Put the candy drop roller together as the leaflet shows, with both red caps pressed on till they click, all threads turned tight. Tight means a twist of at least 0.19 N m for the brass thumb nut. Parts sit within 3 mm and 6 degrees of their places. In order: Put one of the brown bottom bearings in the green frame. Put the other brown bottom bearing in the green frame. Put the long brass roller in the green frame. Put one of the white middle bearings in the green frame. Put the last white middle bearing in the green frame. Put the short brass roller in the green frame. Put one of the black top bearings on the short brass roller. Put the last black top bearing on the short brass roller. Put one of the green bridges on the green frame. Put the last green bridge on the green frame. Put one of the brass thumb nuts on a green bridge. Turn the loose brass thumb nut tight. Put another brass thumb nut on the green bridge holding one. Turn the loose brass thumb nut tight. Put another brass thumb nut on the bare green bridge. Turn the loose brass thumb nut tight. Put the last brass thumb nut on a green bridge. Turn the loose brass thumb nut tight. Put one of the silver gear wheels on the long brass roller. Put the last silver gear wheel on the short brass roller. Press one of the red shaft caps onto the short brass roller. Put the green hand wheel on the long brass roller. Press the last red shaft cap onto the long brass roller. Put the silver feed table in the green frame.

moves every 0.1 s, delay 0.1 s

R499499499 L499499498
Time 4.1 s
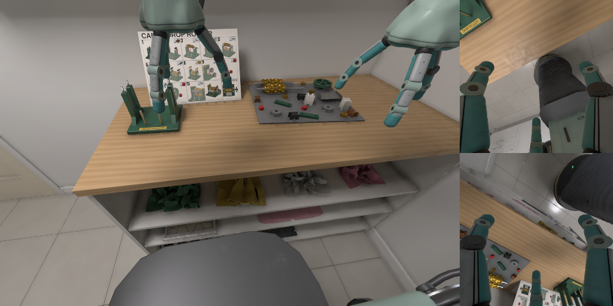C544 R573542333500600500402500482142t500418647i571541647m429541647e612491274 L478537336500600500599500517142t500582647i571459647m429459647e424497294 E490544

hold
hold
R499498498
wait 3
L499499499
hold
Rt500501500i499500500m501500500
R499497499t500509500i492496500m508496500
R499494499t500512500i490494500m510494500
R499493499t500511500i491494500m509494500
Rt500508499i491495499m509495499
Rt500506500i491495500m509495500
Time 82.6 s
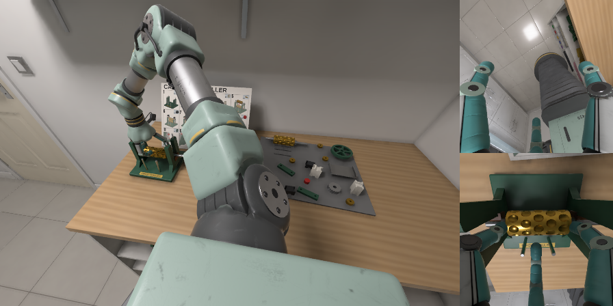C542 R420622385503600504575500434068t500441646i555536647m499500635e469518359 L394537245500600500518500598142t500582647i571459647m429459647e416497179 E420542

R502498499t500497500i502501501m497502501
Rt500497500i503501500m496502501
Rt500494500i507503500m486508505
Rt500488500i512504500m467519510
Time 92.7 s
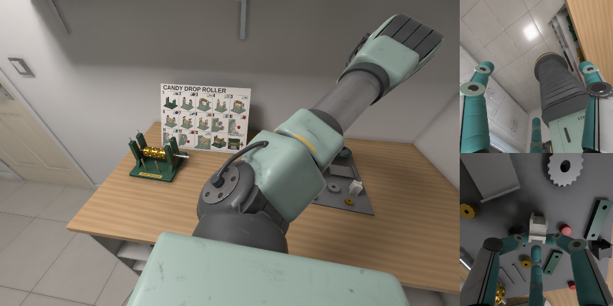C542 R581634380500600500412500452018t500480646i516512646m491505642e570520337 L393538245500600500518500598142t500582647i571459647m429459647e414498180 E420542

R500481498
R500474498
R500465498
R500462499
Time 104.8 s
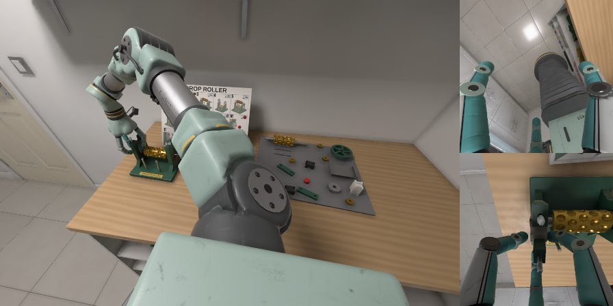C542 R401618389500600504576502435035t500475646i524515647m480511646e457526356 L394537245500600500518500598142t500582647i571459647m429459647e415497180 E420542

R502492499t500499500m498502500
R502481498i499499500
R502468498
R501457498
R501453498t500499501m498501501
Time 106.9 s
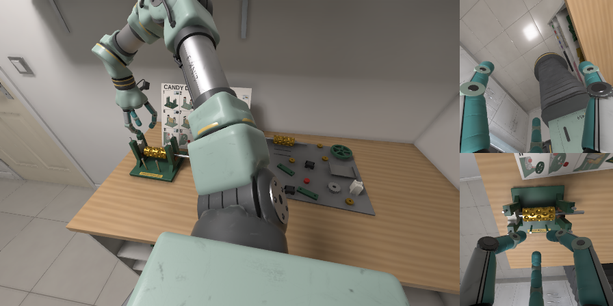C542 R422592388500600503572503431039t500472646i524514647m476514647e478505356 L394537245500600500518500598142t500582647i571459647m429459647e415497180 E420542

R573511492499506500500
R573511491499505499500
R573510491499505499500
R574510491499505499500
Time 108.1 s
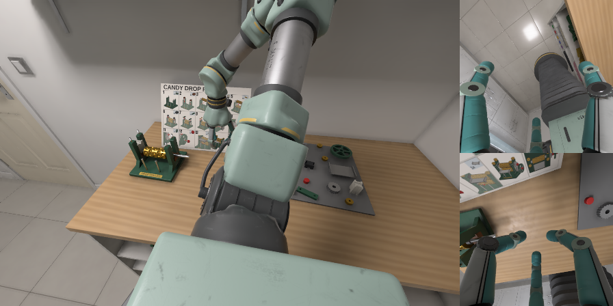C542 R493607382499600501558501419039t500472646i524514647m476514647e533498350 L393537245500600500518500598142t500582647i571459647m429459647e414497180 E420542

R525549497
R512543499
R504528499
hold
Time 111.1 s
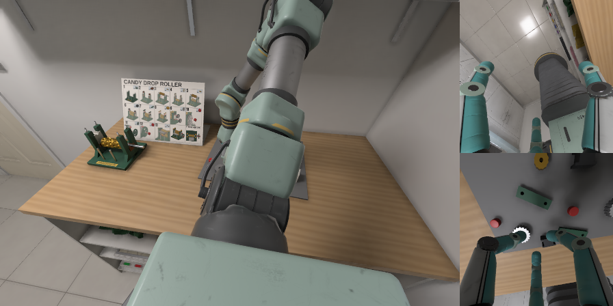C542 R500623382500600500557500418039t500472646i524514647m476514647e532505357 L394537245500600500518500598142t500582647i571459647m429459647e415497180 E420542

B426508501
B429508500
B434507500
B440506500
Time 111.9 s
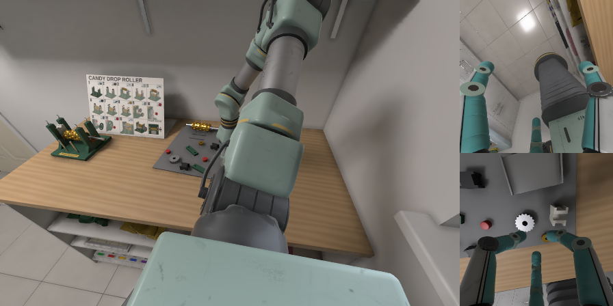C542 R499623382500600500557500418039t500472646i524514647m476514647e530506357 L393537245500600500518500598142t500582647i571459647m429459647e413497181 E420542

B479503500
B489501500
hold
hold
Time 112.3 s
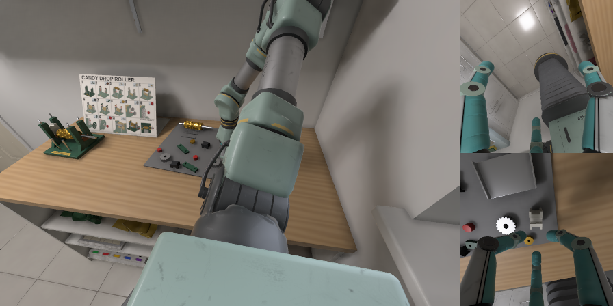C542 R498623382500600500557500418039t500472646i524514647m476514647e529506357 L393537245500600500518500598142t500582647i571459647m429459647e413497181 E420542

hold
hold
hold
hold
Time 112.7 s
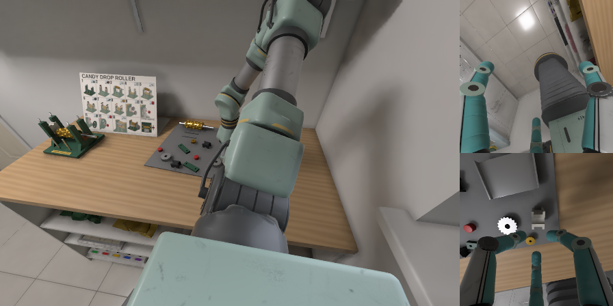C542 R499623382501600500557500418039t500472646i524514647m476514647e532506356 L393538245501600500518500598142t500582647i571459647m429459647e415497180 E420542

hold
hold
hold
hold
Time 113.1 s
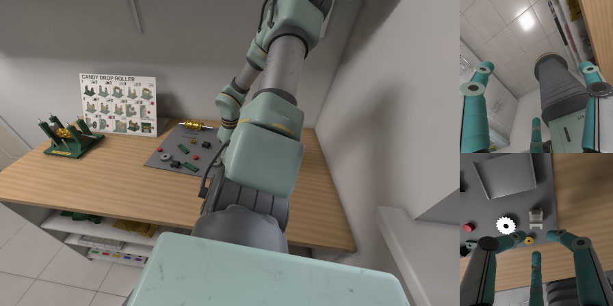C542 R499623382500600500557500418039t500472646i524514647m476514647e531506357 L393537245500600500518500598142t500582647i571459647m429459647e414497180 E420542

hold
hold
hold
hold
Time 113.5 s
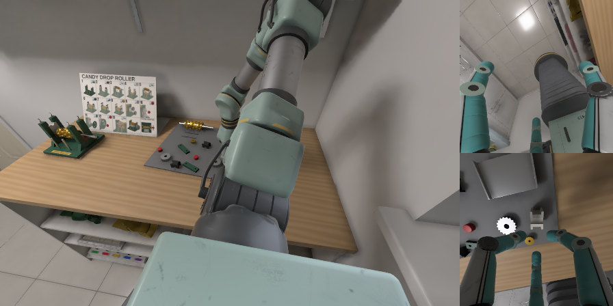C542 R499623382500600500557500418039t500472646i524514647m476514647e531506357 L393537245500600500518500598142t500582647i571459647m429459647e415497180 E420542

hold
hold
hold
R501507499
R502515499
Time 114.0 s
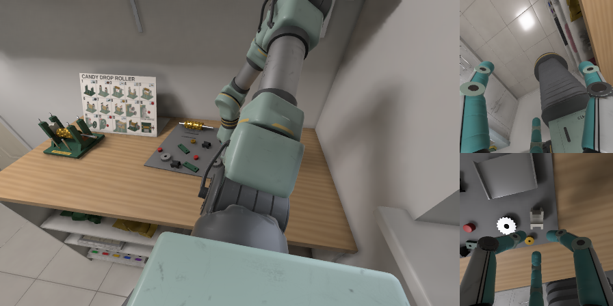C542 R499623382500600500557500418039t500472646i524514647m476514647e531506357 L393537245500600500518500598142t500582647i571459647m429459647e415497180 E420542

R502521499
R502522499
R501520499
R501518499
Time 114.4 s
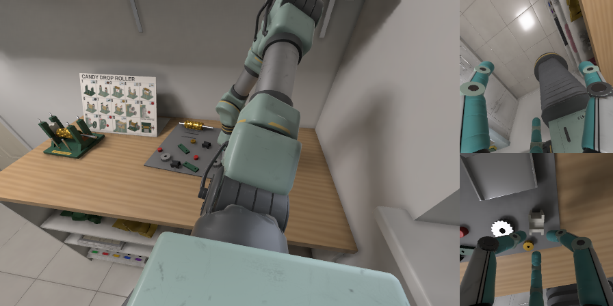C542 R500629382500600500557500418039t500472646i524514647m476514647e529509359 L393537245500600500518500598142t500582647i571459647m429459647e415497180 E420542

R501512499
hold
hold
Rt500504500i495498500m504497500
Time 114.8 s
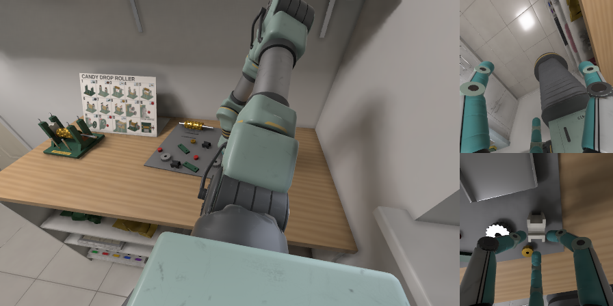C542 R500634382500600500557500418039t500472646i524514647m476514647e528512362 L393537245500600500518500598142t500582647i571459647m429459647e415497180 E420542

Ri495497500m505497500
Rt500504501i495497500
Rt500504500i495497499m505497499
Ri498499500m501499500
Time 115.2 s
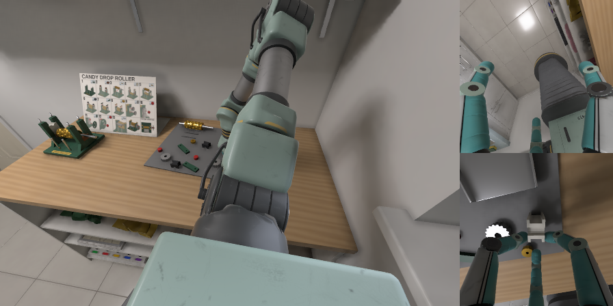C542 R500634382500600500557500418030t500476647i520511647m481511647e528513362 L393537245500600500518500598142t500582647i571459647m429459647e415497180 E420542

Rt500503498i495497497m504498498
Rt500506497i491494495m508496496
Rt500507496i489493494m509495495
Rt500507497i492493496m507496497
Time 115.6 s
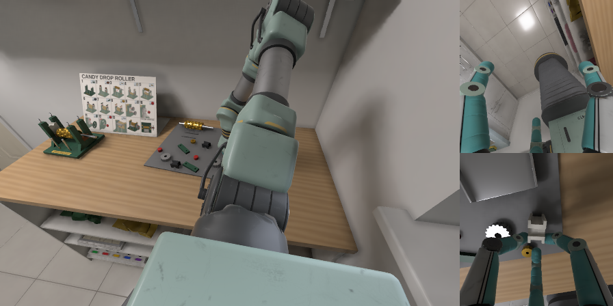C542 R500634382500600500557500418022t500478646i516511646m487508644e528513362 L393537245500600500518500598142t500582647i571459647m429459647e415497180 E420542

Ri493492497
Rt500507498i495491497
Ri495490497
hold
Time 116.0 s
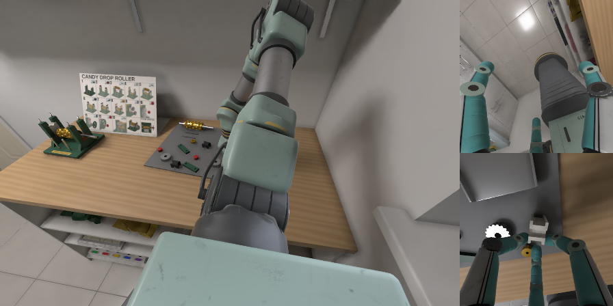C542 R500634382500600500557500418018t500479646i515512646m491505642e528513362 L393537245500600500518500598142t500582647i571459647m429459647e415497180 E420542

hold
hold
hold
Ri495489496
R502499498
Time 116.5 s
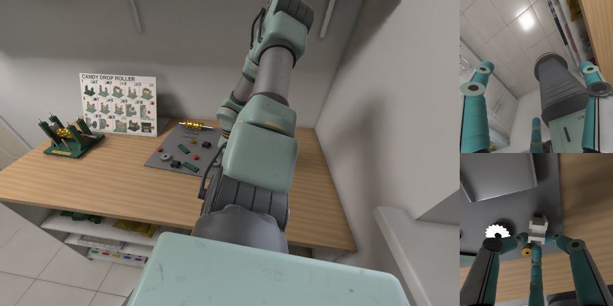C542 R500634382500600500557500418018t500479646i515512646m492505642e528513362 L393537245500600500518500598142t500582647i571459647m429459647e415497180 E420542

hold
hold
R501498499
hold
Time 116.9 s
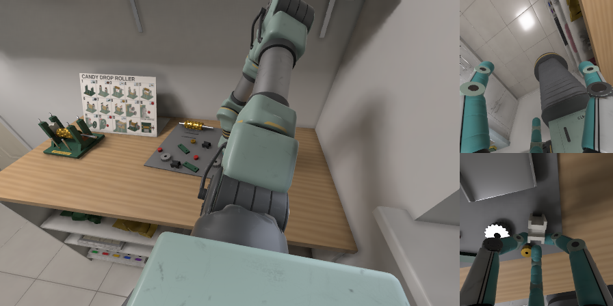C542 R500634382500600500557500418018t500478646i516511646m492505642e528512362 L393537245500600500518500598142t500582647i571459647m429459647e415497180 E420542

hold
R501495499
R501490499
R501484499
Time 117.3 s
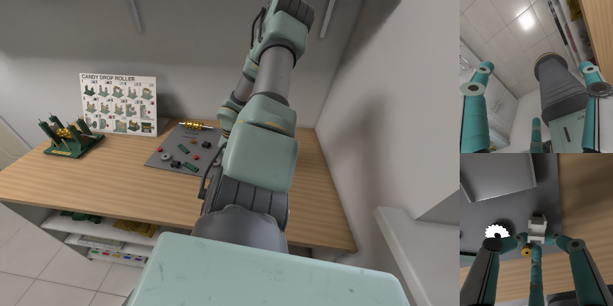C542 R500633382500600500557500418018t500478646i516511646m492505642e528512362 L393537245500600500518500598142t500582647i571459647m429459647e415497180 E420542

R501477498i495489496
R501469498
R500462498
R500462499
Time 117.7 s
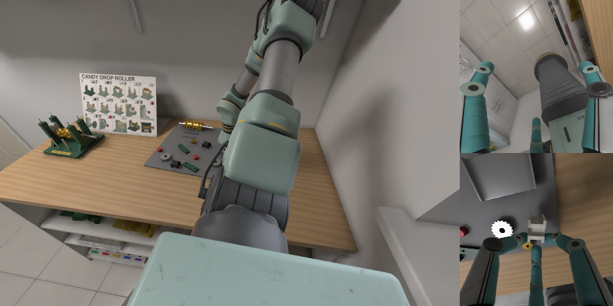C542 R500626382500600500557500418018t500478646i517510646m492505642e530508359 L393537245500600500518500598142t500582647i571459647m429459647e415497180 E420542

R500466499
R501478499
hold
hold
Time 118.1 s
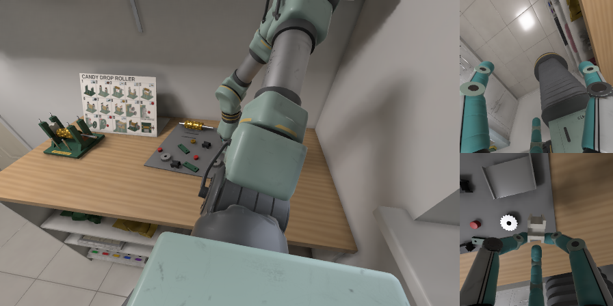C542 R500616382500600500557500418018t500478646i517510646m492505642e533502354 L393537245500600500518500598142t500582647i571459647m429459647e415497180 E420542

hold
hold
B503500500
R501498498 B509499500
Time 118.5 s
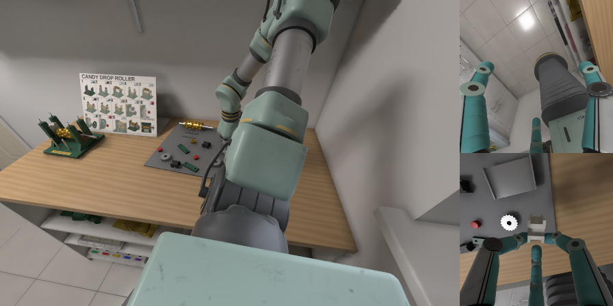C542 R500616382500600500557500418018t500478646i517510646m492505642e533502353 L393537245500600500518500598142t500582647i571459647m429459647e415497180 E420542

B516498500
B523497500
B530496500
B536496500
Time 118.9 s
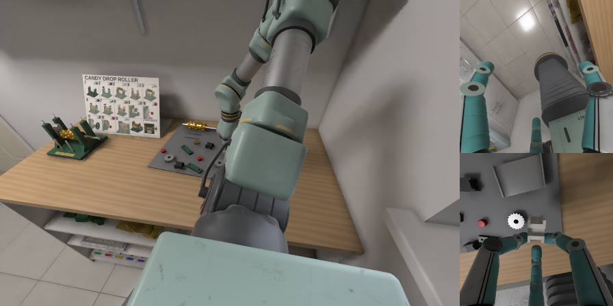C542 R499616382500600500557500418018t500478646i517510646m492505642e533502353 L393537245500600500517500598142t500582647i571459647m429459647e415497181 E420542

B542495500
B547495500
B551494500
B555494500
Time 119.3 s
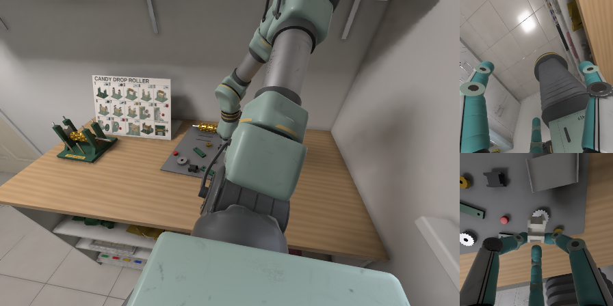C542 R499616382500600500557500418018t500478646i517510646m492505642e532502353 L393537245500600500518500598142t500582647i571459647m429459647e414497181 E420542

B559493500
B562492500
B564492500
B565492500
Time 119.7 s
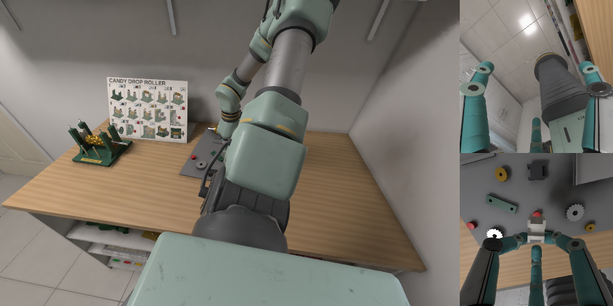C542 R500616382500600500557500418018t500478646i517510646m492505642e536502352 L393537245500600500518500598142t500582647i571459647m429459647e417497180 E420542

B565493500
Rt499508497i496490496 B565492500
B564493500
B562493500
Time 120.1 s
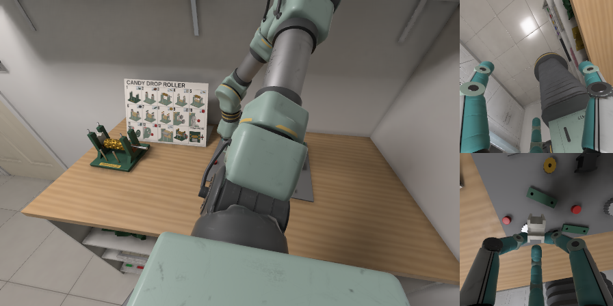C542 R500616382500600500557500418019t500478646i517510646m492505642e536501352 L393537245500600500518500598142t500582647i571459647m429459647e418497179 E420542

B559493500
B556493500
B552494500
Rt499508496i493491496 B547495500
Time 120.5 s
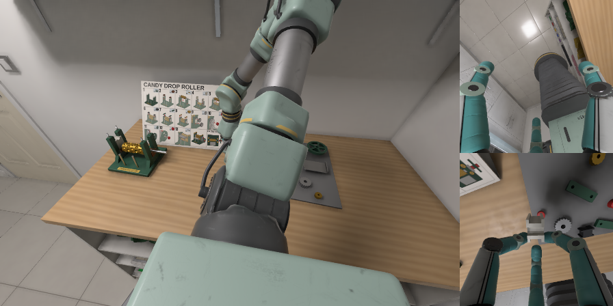C542 R500616382500600500557500418019t500478646i519509647m492505642e537501352 L394537245501600500517500598142t500582647i571459647m429459647e418497179 E420542

B542495500
B537495500
B531496500
B524497500
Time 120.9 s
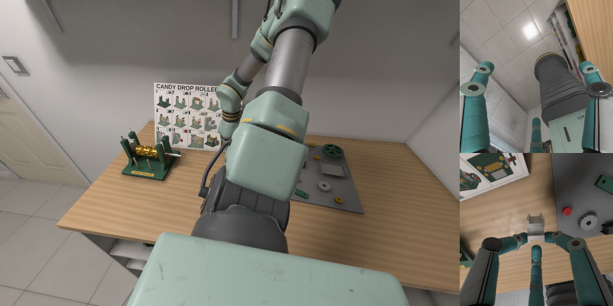C542 R501616381500600500557500418019t500479646i519510647m492505642e536501352 L394537245501600500518500598142t500582647i571459647m429459647e417497179 E420542

B517498499
B510499499
Rt499507497i492491495
hold
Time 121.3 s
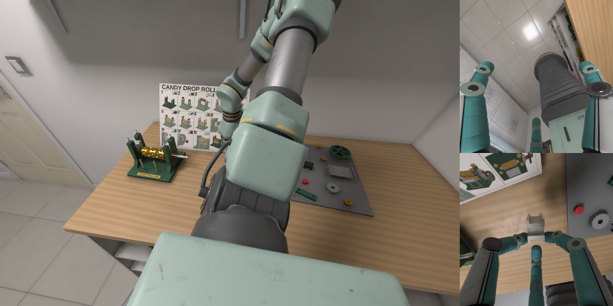C542 R501616381500600500557500418019t500479646i519510647m492505642e535501352 L394537245501600500518500598142t500582647i571459647m429459647e416497180 E420542

hold
hold
hold
hold
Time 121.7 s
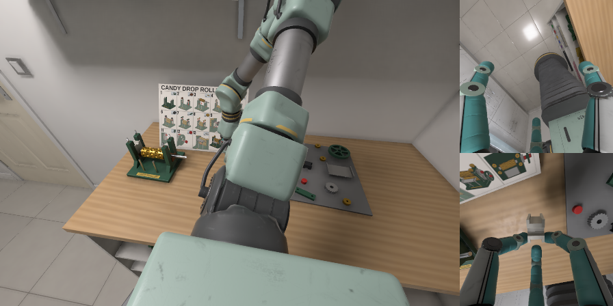C542 R500616382500600500557500418019t500478646i518510646m492505642e533501353 L393537245500600500518500598142t500582647i571459647m429459647e414497180 E420542

hold
hold
hold
R492494498500499500500
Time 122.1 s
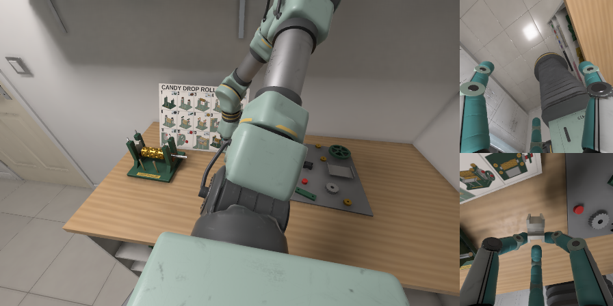C542 R500616382500600500557500418019t500478646i518510646m492505642e533501353 L393537245500600500518500598142t500582647i571459647m429459647e415497180 E420542

R481490499501497500500
R464482499501495500500
R452477498501493500500 L500500499
R443472498501492500500
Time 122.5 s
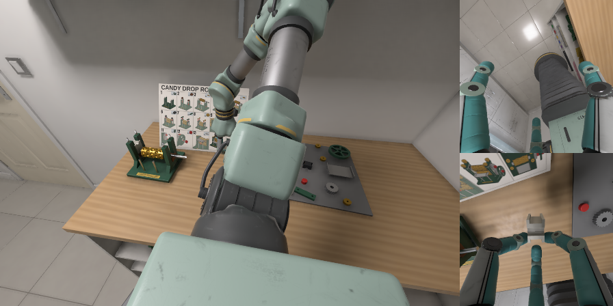C542 R493613382500600501560500420019t500478646i518510646m492505642e531501353 L393537245500600500518500598142t500582647i571459647m429459647e414497180 E420542

R439470497502491500500i491492495
R437469497502491500500
R436468497502491500500
R436468497501490500500
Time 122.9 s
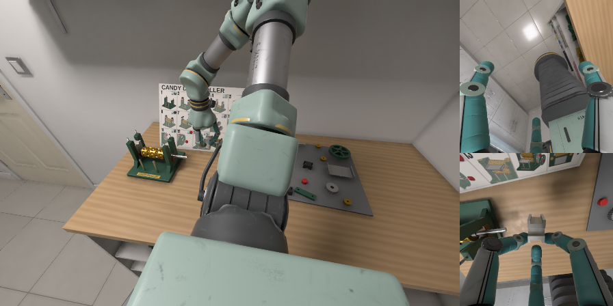C542 R474604381501600503567501426018t500479646i517511646m492505642e522498354 L393537245500600500518500598142t500582647i571459647m429459647e415497180 E420542

R436469497501490500500
R436470497502490501500t499507498i493490496
R438474497502490501500
R449485497502492501500
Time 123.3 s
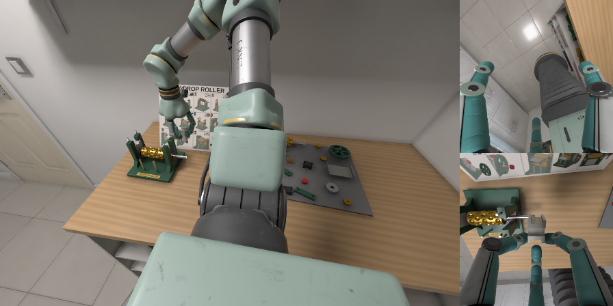C542 R450594381501600505576502435018t500478646i517511646m492505642e506497355 L394537245500600500518500598142t500582647i571459647m429459647e415497180 E420542

R462497497
R479503498500498500500
R491503499
hold
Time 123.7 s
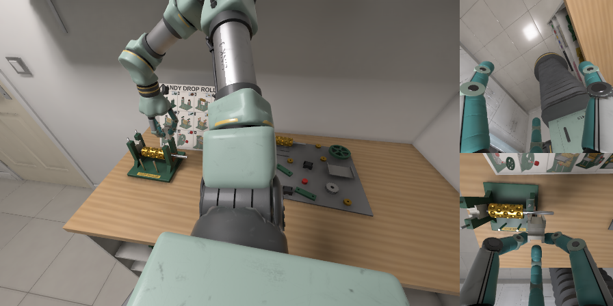C542 R440593381501600505579502439018t500478646i517511646m492505642e498499356 L394537245500600500517500598142t500582647i571459647m429459647e415497180 E420542

hold
hold
hold
hold
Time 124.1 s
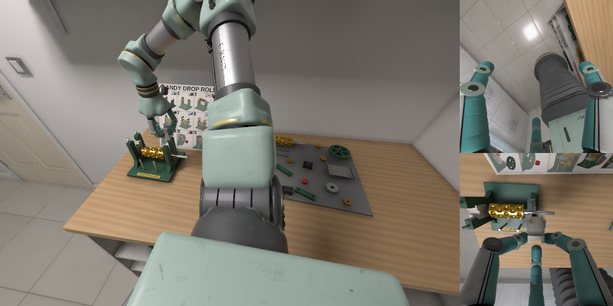C542 R440594381501600505579503439018t500478646i517511646m492505642e497499356 L394537245500600500518500598142t500582647i571459647m429459647e415497180 E420542

hold
Rt499508497i494490496
hold
hold
